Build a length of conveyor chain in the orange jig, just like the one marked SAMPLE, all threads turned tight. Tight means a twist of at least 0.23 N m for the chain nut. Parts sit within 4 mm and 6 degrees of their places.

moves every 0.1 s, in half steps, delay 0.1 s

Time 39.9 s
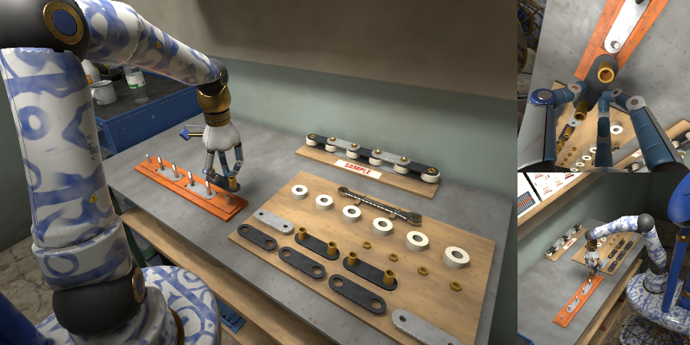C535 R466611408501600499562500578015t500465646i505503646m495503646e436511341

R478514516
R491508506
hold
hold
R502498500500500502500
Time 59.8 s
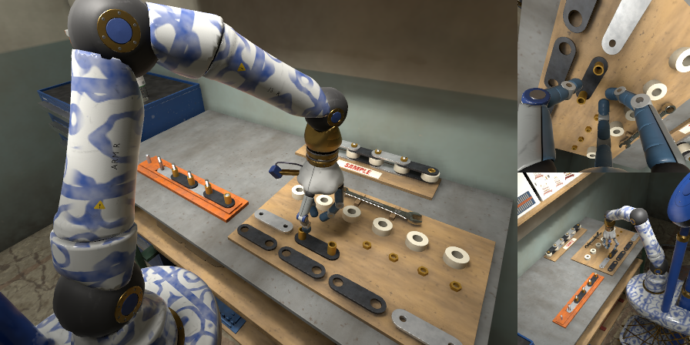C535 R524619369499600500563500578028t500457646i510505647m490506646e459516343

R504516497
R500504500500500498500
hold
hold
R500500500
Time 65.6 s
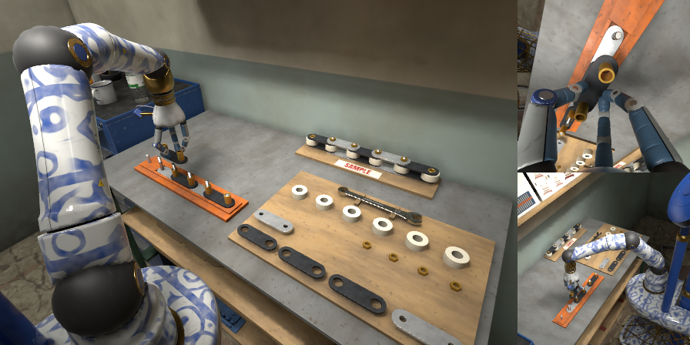C535 R424610443500600499563501578015t500466647i505504648m495504647e420527364

R420500563502498500500
R429504557
R441508547
R461512531
R477514518
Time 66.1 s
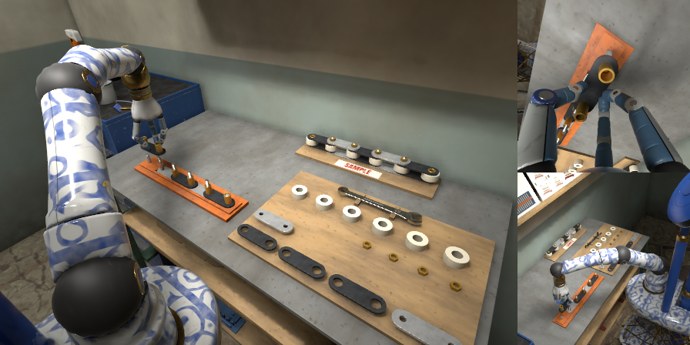C535 R406612457501600499562500578015t500466647i505504648m495504647e414542376

R491508508
R498502502
hold
hold
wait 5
R502504498
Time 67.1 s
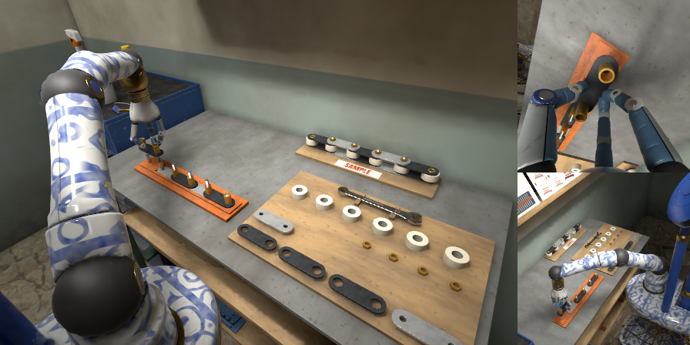C535 R405613458500600500562500578015t500466647i505504648m495504647e413543377

R501510496502502500500
R502510498
R502508498
R502506500
R500504500
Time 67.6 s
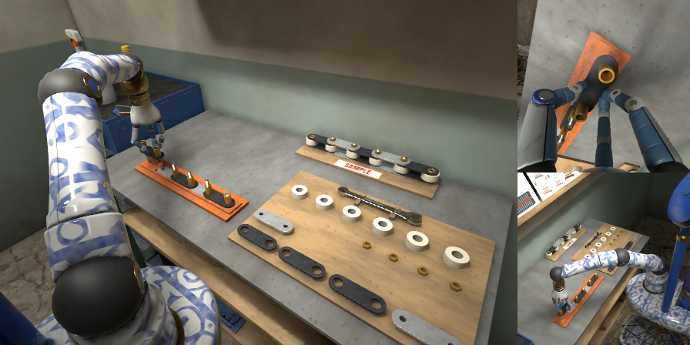C535 R405616457500600501563499578015t500466647i505504648m495504647e413542376

hold
hold
hold
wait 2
R500506500
R500518500
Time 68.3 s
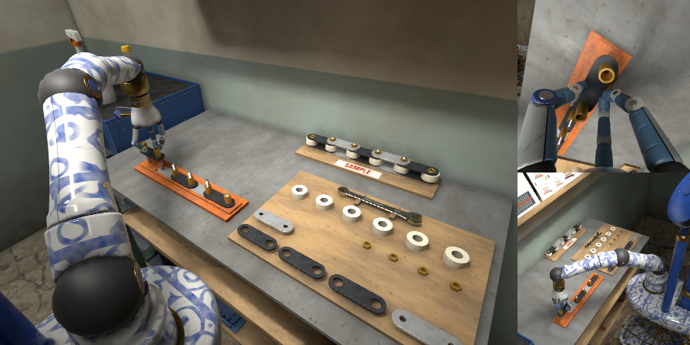C535 R405617457500600501563499578015t500466647i505504648m495504647e413542376

R500528500
R500532498
R500534498
R500530500
R502524500
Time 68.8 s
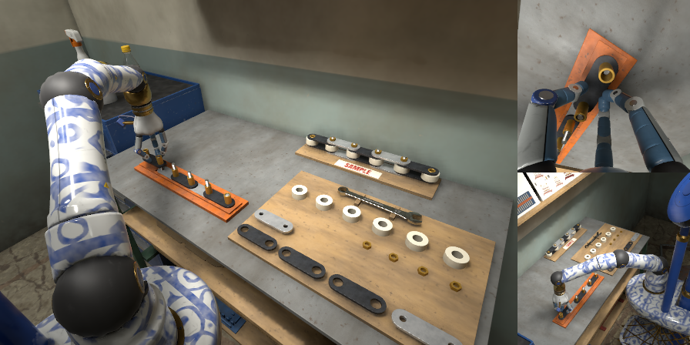C535 R405625457500600501563499578015t500466647i505504648m495504647e412544377

R502514500
R500504500
hold
hold
R500502500t500487500i497498496m502498496
Rt500481499i506503500m495502500
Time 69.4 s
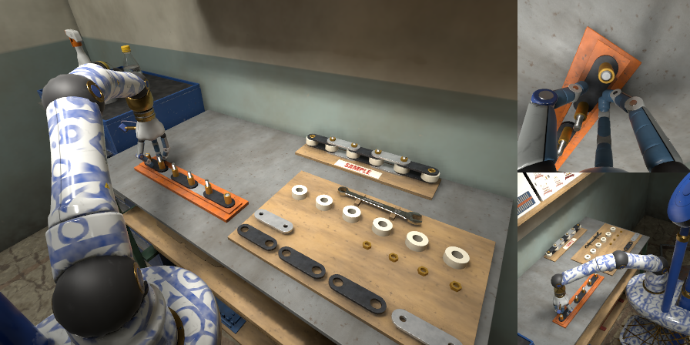C535 R405628457500600501563499578015t500466647i505504648m495504647e412545378

Rt500480499i506503500m495503500
Rt500479498i504504500
Rt500500501
Rt500509501
Rt500513501
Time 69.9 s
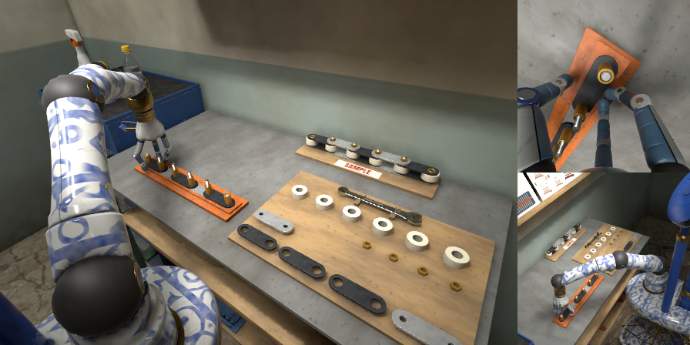C535 R405629457500600501563499578036t500445646i510506647m490506647e412545378

Rt500508500
Rt500504500
hold
hold
hold
R502478498t500510500i519511500m481511499
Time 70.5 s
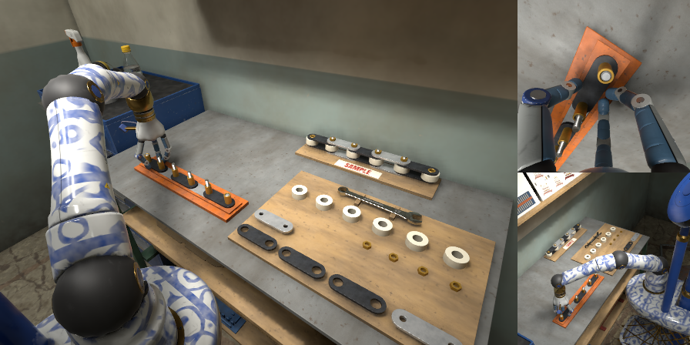C535 R405629457500600501563499578029t500456646i510506647m490506647e412545378

R505454495
R524438486m483510500
R546434474
R575446454m497502500
R599464440e532436450
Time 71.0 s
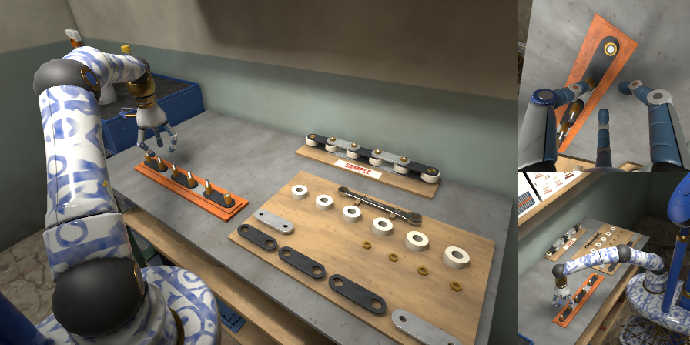C535 R415614452500600502563499578051t500466647i529517647m471517647e417534371

R610480432e536442449
R612494432e541452454
R614500432e542460460
R614500432e541466465
R612500432e541472467
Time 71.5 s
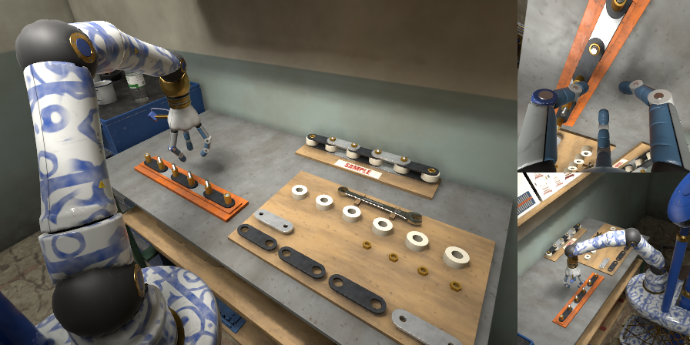C535 R446611433500600502563499578051t500466647i529517647m471517646e428520358

R612500432498502500500e540478471
R612500432
R612500432
R612500434
R612500434
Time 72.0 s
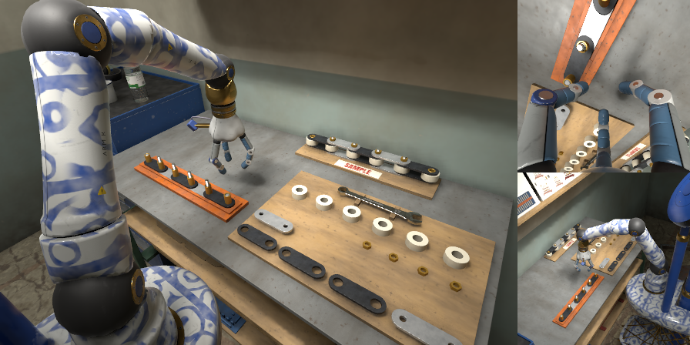C535 R474611417499600501563499578051t500466647i529517647m471517646e437516351

R612500432
R612500432498500498500
R612498432
R610500434
R610500432e544514509
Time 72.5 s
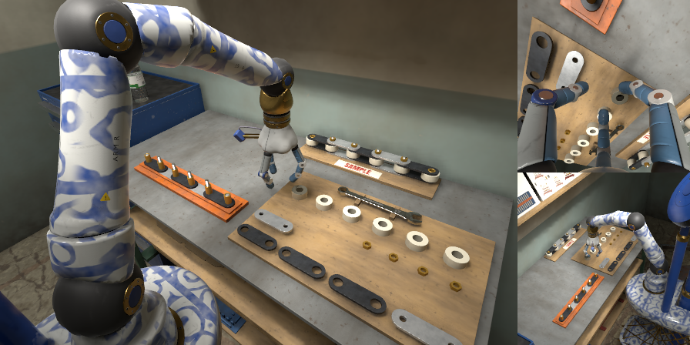C535 R509611397499600501563500578051t500466647i529517647m471517646e452516349

R612498434
R612498434
R612500432
R610500432499500496500
R610500434
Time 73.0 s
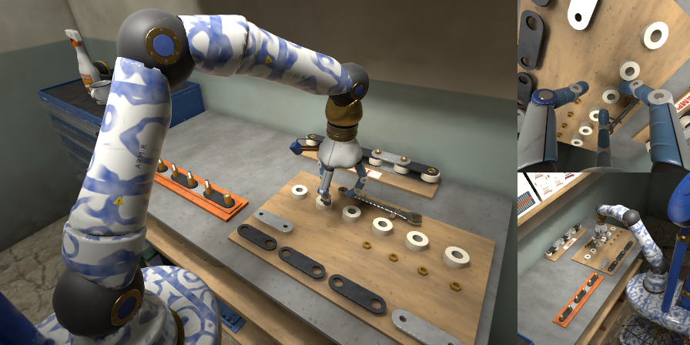C535 R540611379499600500563500578051t500466647i529517647m471517646e468523350

R610498434
R612500432
R612504432500500498500
R610510434e588568483
R607518439500500498500
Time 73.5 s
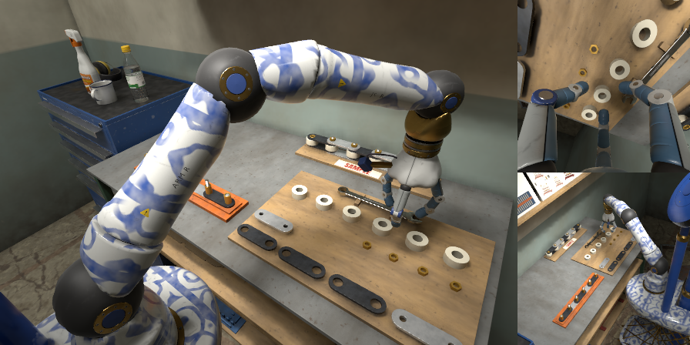C535 R571612361499600500563500577051t500466647i529517647m471517646e492538346

R600526444
R579538454500500498500
R555546468
R532540484
R515530493
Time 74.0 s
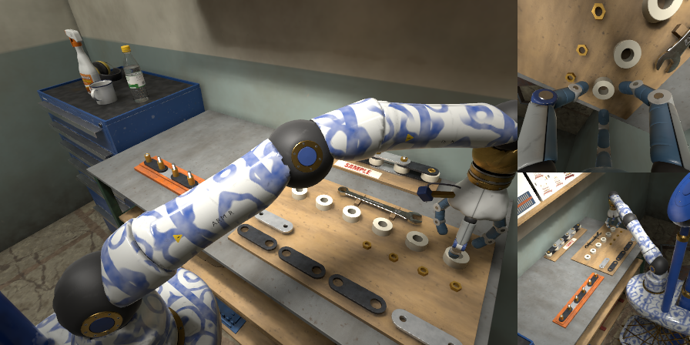C535 R590622349499600500563501577051t500466647i529517647m471517646e510558337

R504516499500500498500
hold
hold
hold
hold
hold
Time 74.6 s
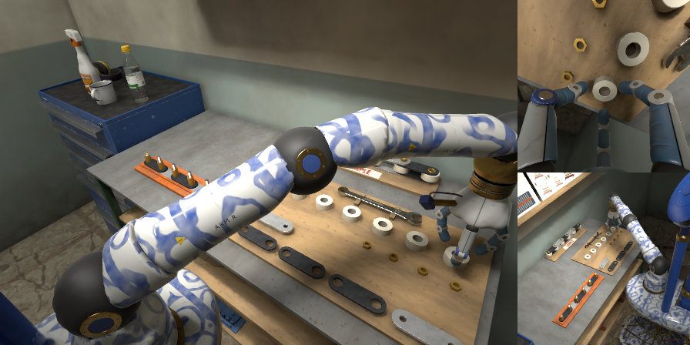C535 R591624349500600500563500577051t500466647i529517647m471517646e510558338

hold
hold
R500500500
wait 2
R502516502
R505532503
R505532503
R502522502
R500512500
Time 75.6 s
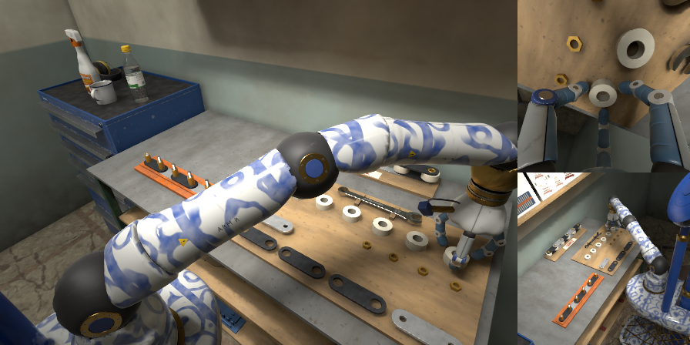C535 R591630350500600500563500577051t500466647i529517647m471517646e511561338

hold
hold
hold
Rt500503500i498498500m502499500
Rt500505500i496497500m504498500
hold
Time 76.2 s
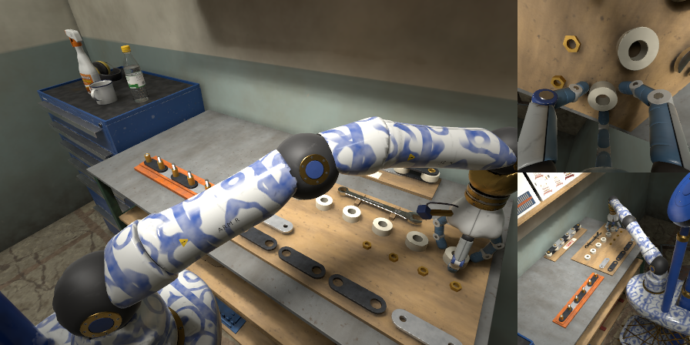C535 R591631350500600500563500577049t500468646i528516647m471517646e511561338

Rt500505500i496498500m504498500
Rt500505500i496498500m504498500
Rt500505500i496498500m504498500
Rt500502500i498499500m504497500
Rt500505498i493496497m507496497
Rt500516493i479488489m520488490
Rt500525487i469482480m530483481
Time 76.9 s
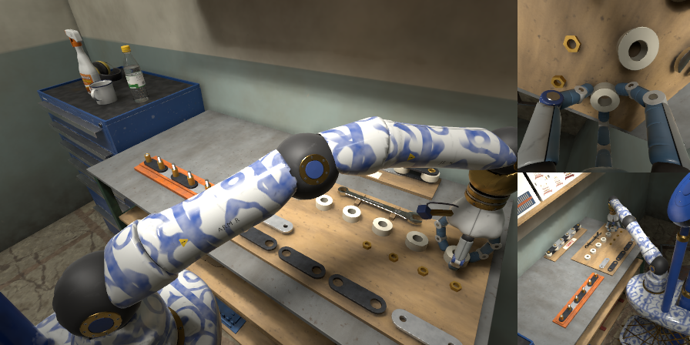C535 R591631350500600500563500577037t500474647i523514647m477513646e511561338

Rt500520491i475485486m524486487
hold
hold
Rm524487487
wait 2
R498486500
R498470500
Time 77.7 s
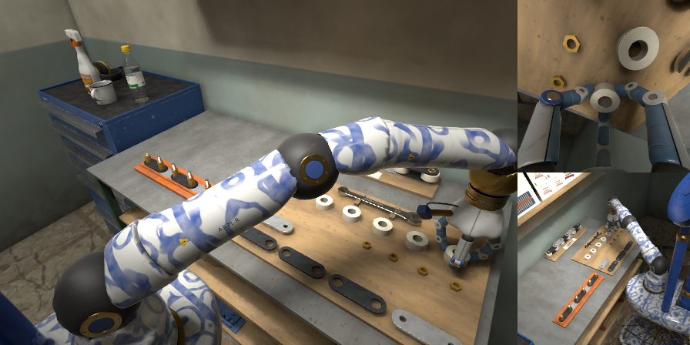C535 R591630350500600500563500577034t500476646i522513646m478513646e511561338

R492450503
R481438507
R458434517
R435440525
R418456532t500522490i473483484m527486484
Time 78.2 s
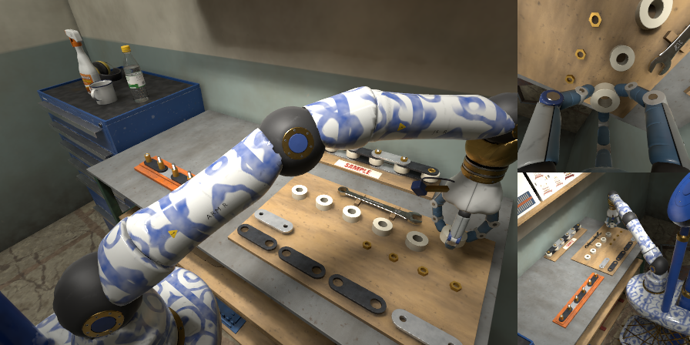C535 R583615354500600500563500578034t500476646i522513646m478513646e502546342

R409474536t500524488i470482481m530484481e417422535
R405488539t500527486i467480478m533482478
R405496539500500502500
R405500539t500526486
R403502539
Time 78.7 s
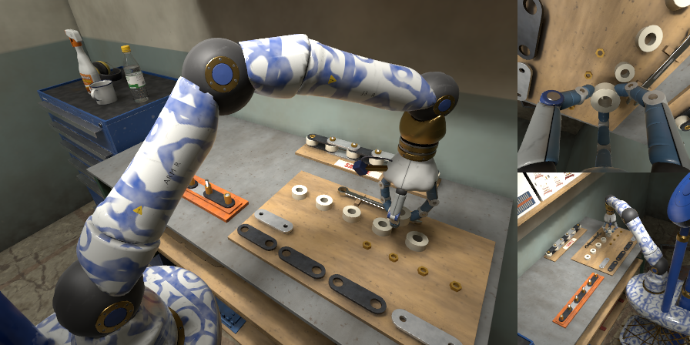C535 R557611364501600500563499578034t500476646i523513646m478513645e479527347

R403500539
R405500539
R408500540
R406500541
R405500539
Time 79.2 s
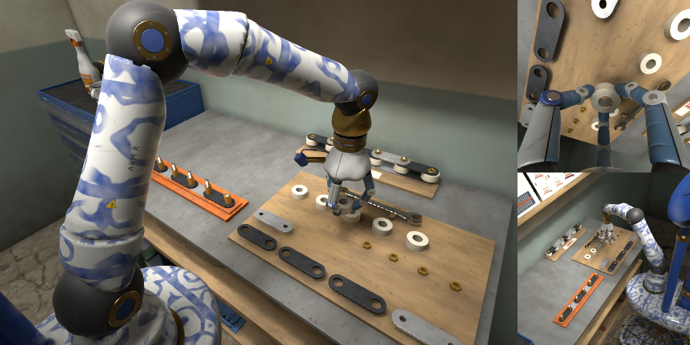C535 R531611374501600500563500578034t500476646i523513646m478513645e461517344

R405500539500502502500e447478485
R407500538e451482484
R406500541
R407500538t500523488i469481481m530485482
R407500538t500522489i471482482m529485483
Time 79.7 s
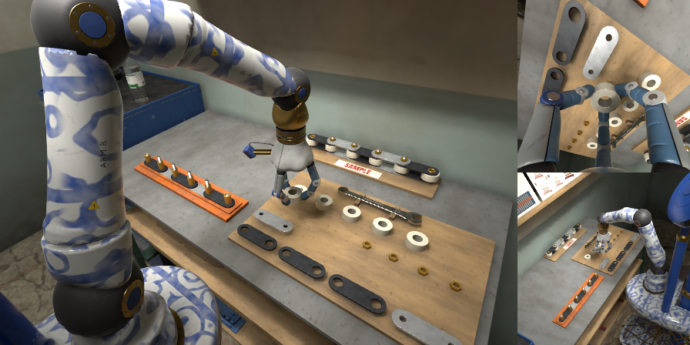C535 R504611385501600500563499577034t500476646i523513646m478513645e448511338

R406500541t500520491i473484485m526487486
R405500539t500521490i472483484m527486485
R407500538501500504500t500523488i469482480m530484482
R409500538t500526486i466480477m532482479
R419506534
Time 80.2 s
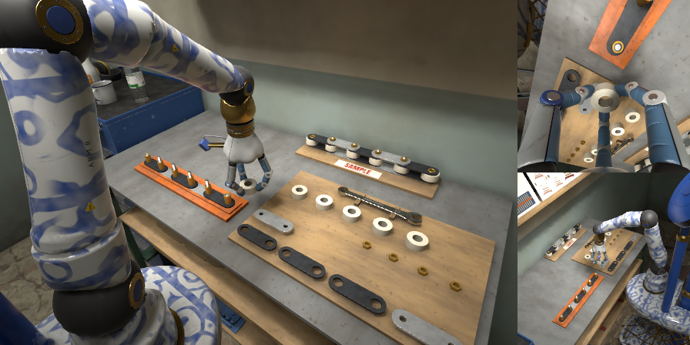C535 R478611395500600500563500577034t500476645i523513646m479513645e441509334

R432508528t500524488i468481480m530484482
R454512518i467481478m531483480
R475514510i468481479m530484481
R490510504t500521490i471483483m527486484
Rt500518492i475485486m524488488
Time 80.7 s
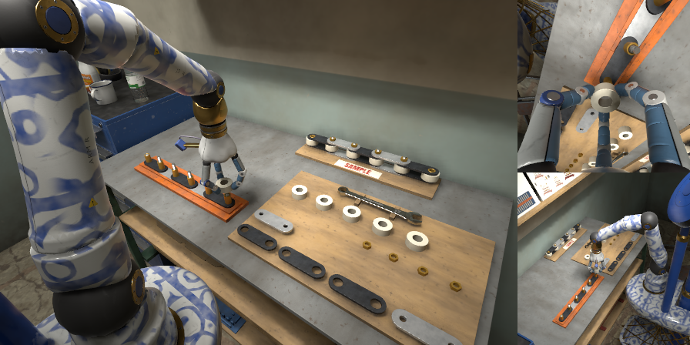C535 R467615399500600500563500577034t500476645i523513646m479513645e438509335

R500500500
hold
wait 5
R503508506
R506518509
R503524508
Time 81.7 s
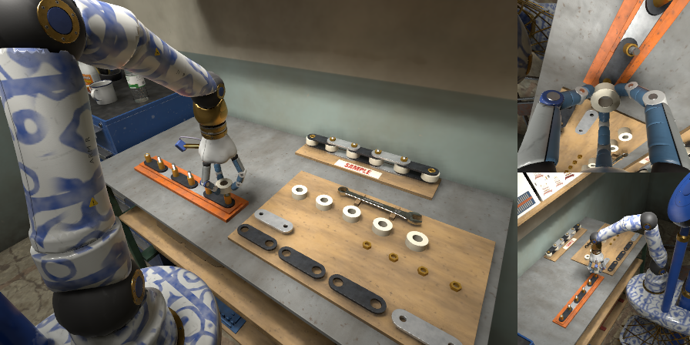C535 R467616400500600500563500577034t500476646i523513646m478513646e438510338

R500526502
R500520500
R502510500
R502506500
R500504500
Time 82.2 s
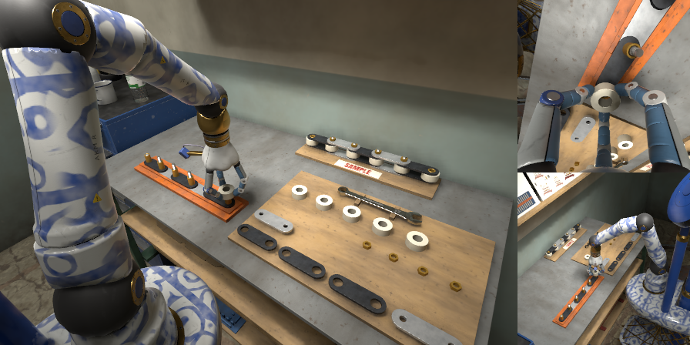C535 R468621401500600500563500577034t500476646i523513646m478513646e439511341

hold
hold
R500506498
R500516498
R500520500
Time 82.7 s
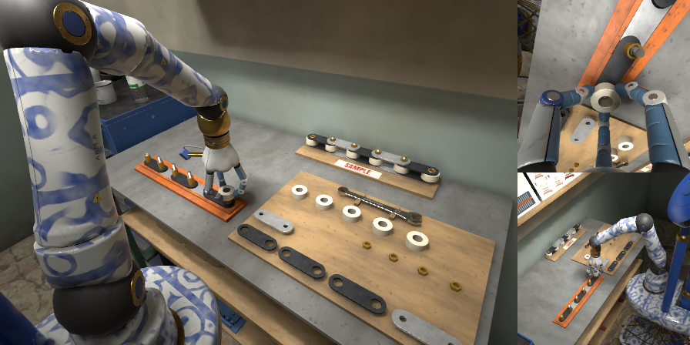C535 R468623401500600500563500577034t500476646i523513646m478513646e439512342

R500520502
R500518500
R500512500
R500506500
hold
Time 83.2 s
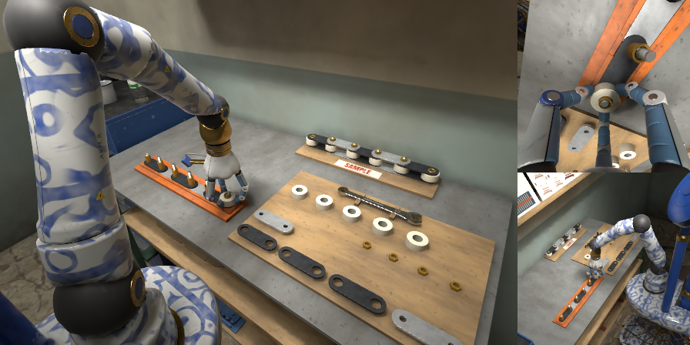C535 R468627401500600500563500577034t500476646i523513646m478513646e439513344

Rt501519491i472485484m525486486
Rt501522489i469483481m528484483
Rt500518492i475486486m523487487
Rt500506498i491495497m509496497
Rt500499500i501500500m500501500
Rt500499500m499501500
Rt500498500i501501500m499501500
Rt500498500i501501500m498501500
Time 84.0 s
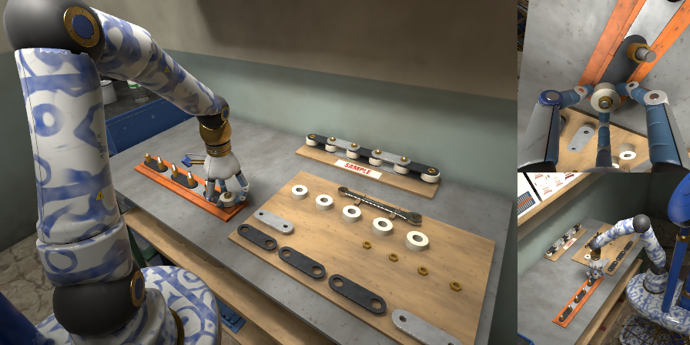C535 R468627401500600500563500577039t500474646i525514646m476515646e439513344

Rt500494500i505503500m495503500
Rt500493500i506503500m494503500
Ri506503500m496502500
Ri505502500
Ri503502500
hold
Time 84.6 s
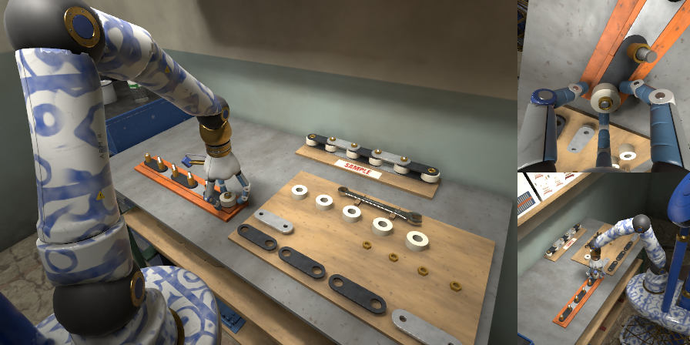C535 R468627401500600500563500577053t500466646i531518646m471517646e439513344

Rt500500501i499500501
Rm500500501
Ri498499500
R502496500i498499500
R502480498i497499500
R506458497i498499500
R523442490
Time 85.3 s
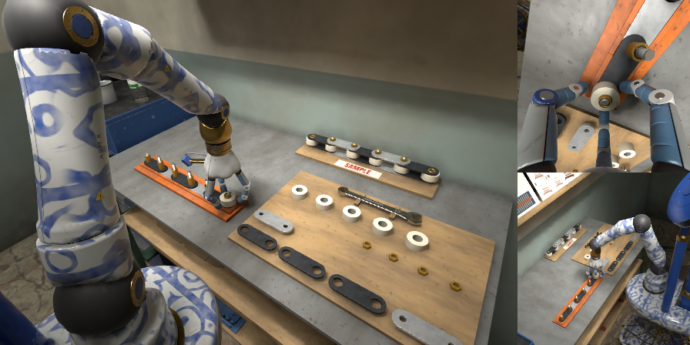C535 R468624401500600500563500577052t500466647i530517647m471517647e439511341

R546436482
R569448474
R586466469e513500496
R595482465
R595492465
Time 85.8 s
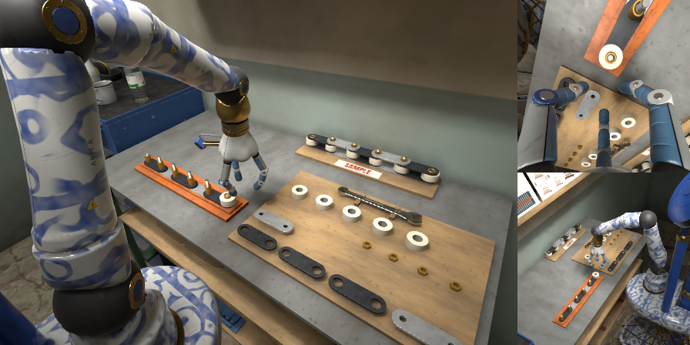C535 R485611395499600500563500577051t500466647i529517647m471517647e443510337

R597498463
R597500463
R597500463499500496500
R597500465
R597500465
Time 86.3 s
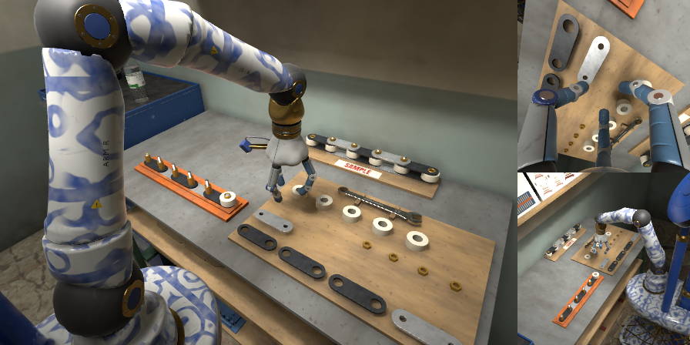C535 R512610385500600500563500577051t500466647i529517647m471517647e453514343

R599500463
R597498463
R597498463
R597502465
R595504465500498498500e564540517
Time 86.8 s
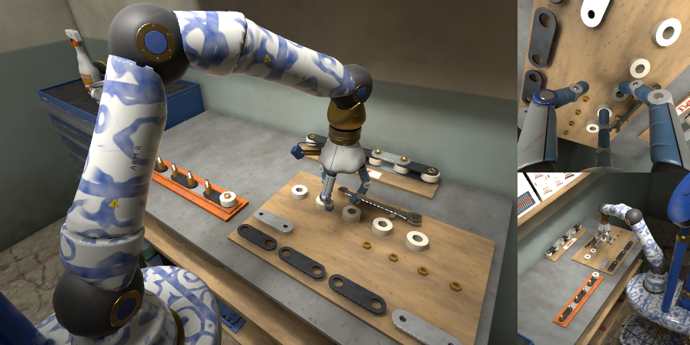C535 R540610375499600500563500577051t500466647i529517647m471517647e470522348

R595506463
R595512465500500498500
R595520465
R590528468
R574540473
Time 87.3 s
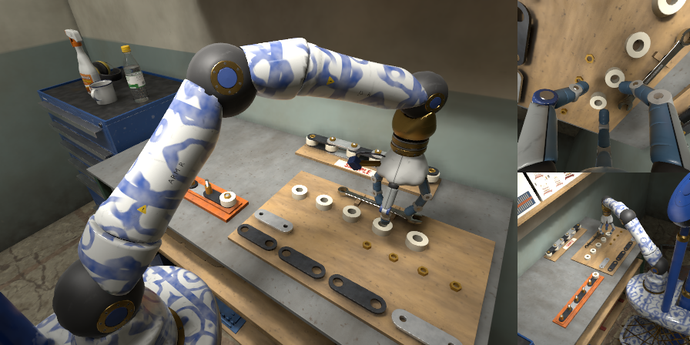C535 R566614366499600500563501578051t500466647i529517647m471517647e491537349

R555546480
R531540491
R512530498
R502516500
R500506500500500498500
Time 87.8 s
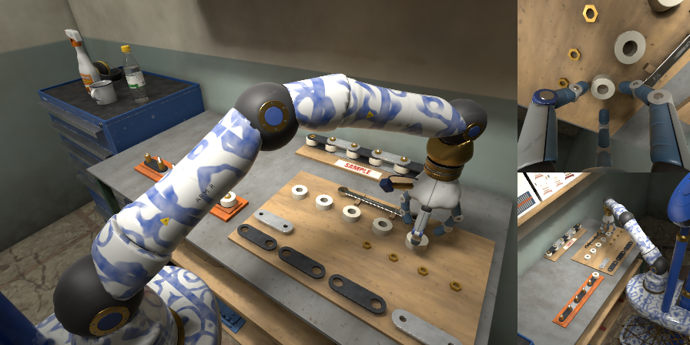C535 R577624362499600500563500578051t500466647i529517647m471517647e498545347

hold
hold
R500498500
hold
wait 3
R500514500
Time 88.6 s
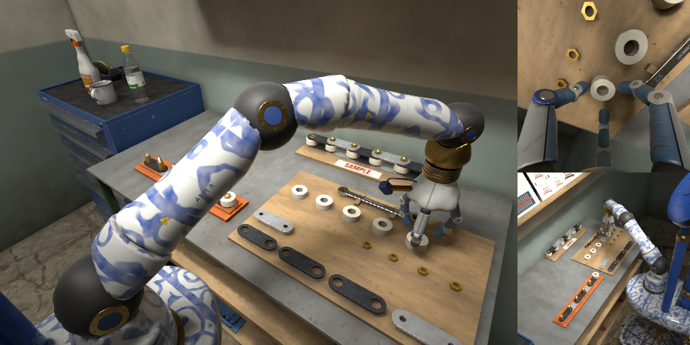C535 R577625362500600500563500578051t500466647i529517647m471517647e498545348

R498530500
R498530500
R500520498
R500510498
hold
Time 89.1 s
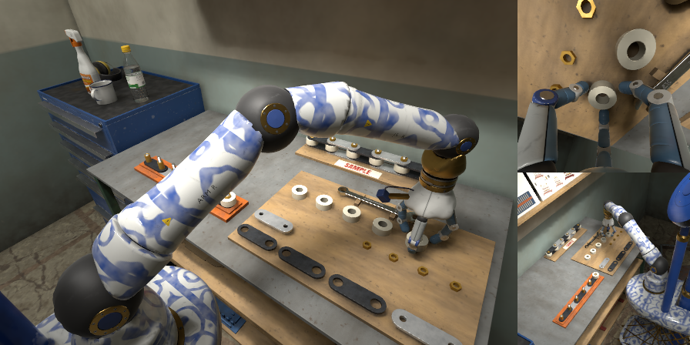C535 R576631362500600500563500578051t500466647i529517647m471517647e499547348

hold
hold
Rt500504500i497498500m503498500
Rt500506500i495497500m505497500
Rt500506500m505497500
Rt500506500i495497500m505497500
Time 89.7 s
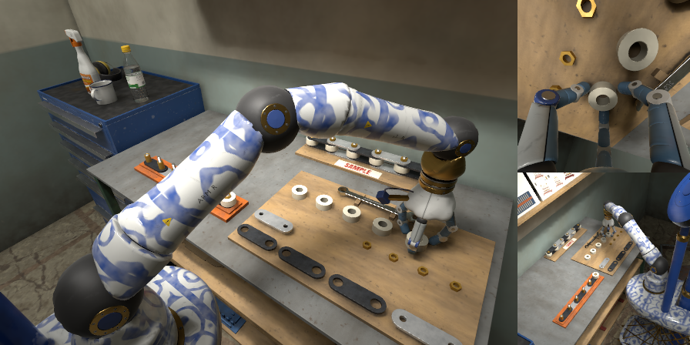C535 R576631362500600500563500578044t500471647i526515647m474516647e499547348

Rt500506500i495497500m505497500
Rt500501500i495497500m502498500
Rt500511495i487492494m514492494
Rt500521490i474485485m526484485
Rt500530484i466480476m536480475
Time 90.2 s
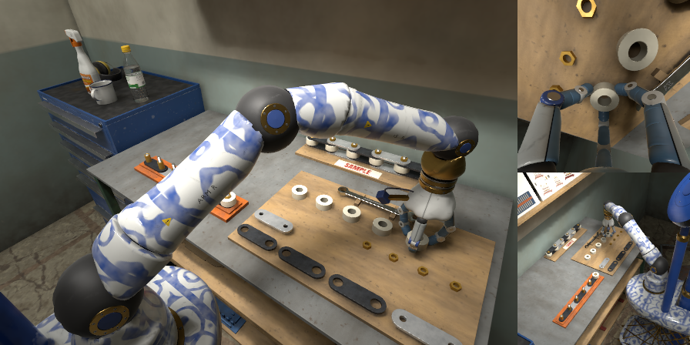C535 R576631362500600500563500578036t500475647i522513647m477514647e499547348

hold
Rt500528485i467481477m534480476
Rt500527485
Ri466482477
hold
Rt500524487i468484479m531480479
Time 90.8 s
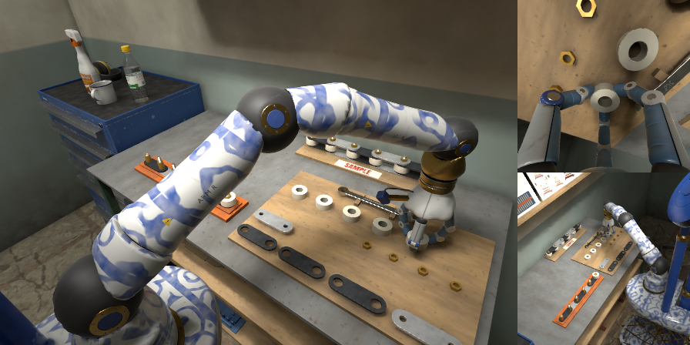C535 R576631362500600500563500578034t500476646i522512646m478514646e499547348

Rt500519492i475488486m525483486
hold
R500496500
R500486500t500519491m525484485
R498472500
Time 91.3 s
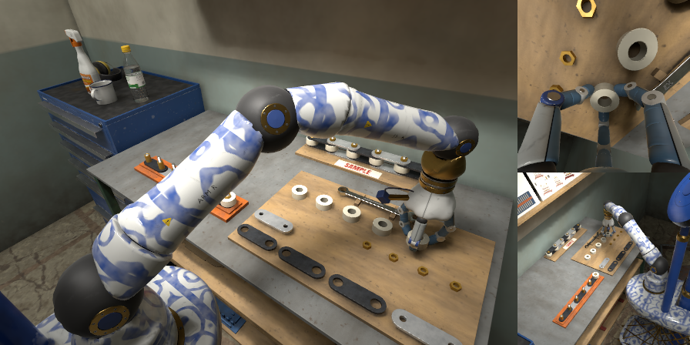C535 R576630362500600500563500578034t500476646i522512646m477513647e498546348

R492452503t500521490i474487485m527484484
R483436507
R460432517t500522490i473486484m528483483
R438438527t500523488i471485482m530482481e439446513
R420456532t500525487i469484480m531481479e430444516
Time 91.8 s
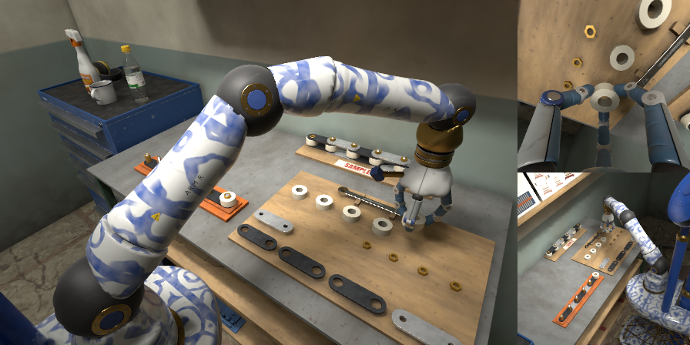C535 R568614365501600500563499578034t500476646i522512646m478513646e489536349

R409474538t500527485i466483477m534479476
R407488538
R406496541500500502500
R404500541t500526486
R404500541
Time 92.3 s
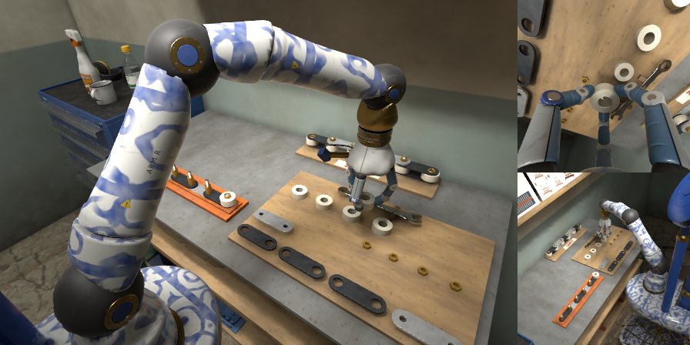C535 R542610376501600500563499578034t500477646i521513646m478514646e469522349

R406500541
R408500540
R405500539
R405500539
R408500540e453486488
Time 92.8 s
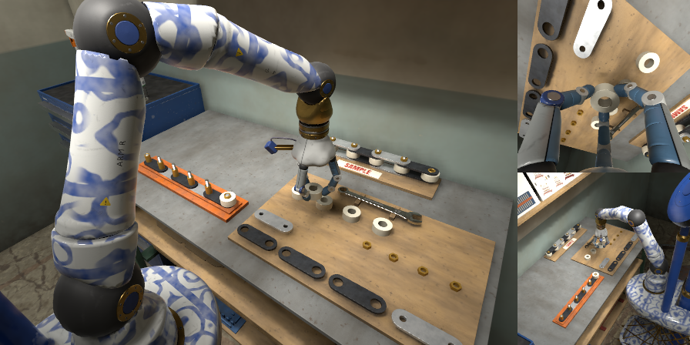C535 R516610386501600500563499578034t500477646i521513646m478514646e453514344

R408500542501500504500e458488489
R406500541
R405500539
R408500540
R408500540
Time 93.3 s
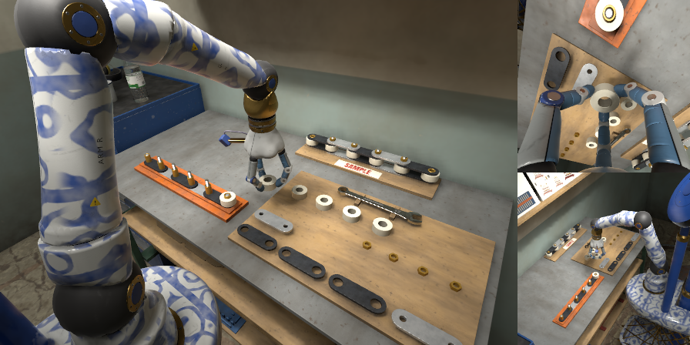C535 R490610397501600500563500578034t500477646i521513646m478514646e443511340

R406500541
R405500539
R407500538
R409500538
R419504534
